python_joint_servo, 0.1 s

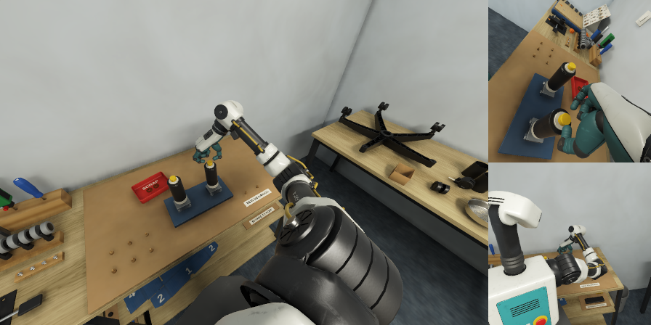R joints 29 48 96 80 -96 -46, 479 -387 212, 0 0 -100, 50 86 0, 17, tips 17 25 106, 17 70 108, 7 44 74, -10 40 66, -21 39 59. Torso joints 336. Base. Head -51 42. Camera 64 -71 701, 43 -57 -70, -78 -62 3
arm.servo_j([0.499, 0.843, 1.671, 1.398, -1.669, -0.795])
arm.gripper.move(0.017)
arm.move_thumb(0.017, 0.025, 0.106)
arm.move_index(0.017, 0.070, 0.108)
arm.move_middle(0.007, 0.044, 0.074)
arm.move_ring(-0.010, 0.040, 0.066)
arm.move_little(-0.021, 0.039, 0.059)
torso.move(0.336)
base.move(0.000, 0.000, 0.000)
head.move(-0.896, 0.739)

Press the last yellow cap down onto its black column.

arm.servo_j([0.523, 0.800, 1.679, 1.360, -1.695, -0.775])
arm.move_thumb(0.017, 0.024, 0.106)
arm.move_ring(-0.010, 0.040, 0.065)
